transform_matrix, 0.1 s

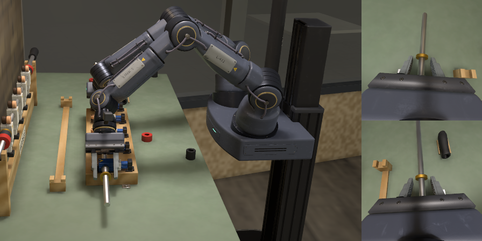R 573 -182 55, -1 -71 -71, -100 1 0, 46. L 581 416 55, 0 71 -71, 100 -1 0, 46. Base. Camera 638 1759 779, -18 -91 -38, -98 17 6
right matrix: -0.008 -1.000 -0.007 0.573 -0.705 0.010 -0.709 -0.182 0.709 0.000 -0.705 0.055; gripper: 0.046
left matrix: 0.009 1.000 0.005 0.581 0.707 -0.010 0.707 0.416 0.707 -0.003 -0.707 0.055; gripper: 0.046
base: 0.000 0.000 0.000

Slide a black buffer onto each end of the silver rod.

right matrix: -0.008 -1.000 -0.007 0.574 -0.706 0.010 -0.708 -0.182 0.708 0.000 -0.706 0.058
left matrix: 0.009 1.000 0.004 0.581 0.707 -0.009 0.707 0.416 0.707 -0.003 -0.707 0.057
